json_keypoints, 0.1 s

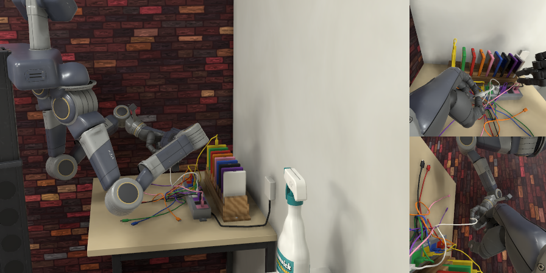R 448 -68 192, 49 62 -61, -62 74 25, 17, tips 15 25 124, 16 70 125, 6 44 74, -10 40 66, -21 39 60. L 446 54 152, -6 -76 -65, -99 11 -4, 0, tips 18 -36 106, 19 -53 108, 7 -45 63, -10 -42 56, -22 -42 51. Base. Camera -228 -1751 739, 41 88 -26, 91 -42 -1
{"right": {"points": [388.7, -142.2, 265.3, 459.3, -82.0, 187.1, 436.4, -54.5, 196.2], "thumb": [15.1, 24.6, 124.3], "index": [15.5, 69.6, 125.3], "middle": [6.3, 43.6, 74.4], "ring": [-9.8, 40.3, 65.9], "little": [-21.5, 39.3, 60.0]}, "left": {"points": [453.3, 144.5, 230.4, 436.5, 54.9, 151.8, 456.3, 52.6, 152.7], "thumb": [18.1, -36.1, 106.0], "index": [18.9, -53.2, 107.6], "middle": [6.5, -44.8, 63.0], "ring": [-9.9, -42.3, 56.1], "little": [-21.7, -41.5, 51.4]}, "base": [0.0, 0.0, 0.000]}

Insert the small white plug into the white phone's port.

{"right": {"points": [396.3, -122.9, 268.2, 457.7, -44.1, 199.2, 427.8, -23.3, 206.4], "thumb": [15.2, 24.5, 124.3], "index": [15.4, 69.7, 125.3], "middle": [6.2, 43.3, 73.7], "ring": [-9.8, 40.3, 66.0], "little": [-21.3, 39.3, 60.1]}, "left": {"points": [453.6, 143.7, 230.3, 436.4, 53.6, 152.2, 456.8, 51.2, 153.1], "thumb": [18.4, -42.9, 102.1], "index": [20.0, -46.5, 102.9], "middle": [6.5, -44.3, 63.6], "ring": [-10.0, -42.5, 55.7], "little": [-21.1, -41.1, 51.8]}, "base": [-0.3, -0.1, 0.000]}
